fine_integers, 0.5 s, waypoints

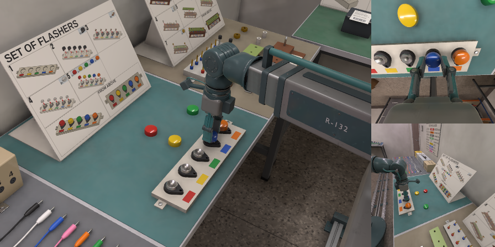R 538 -144 50, 0 0 -100, 0 -100 0, 36. Camera 213 649 771, 35 -69 -63, -86 -50 6
53776,-14429,5047,-31403,54,26,3566

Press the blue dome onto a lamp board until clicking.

53803,-14431,3378,-31460,142,-30,2708
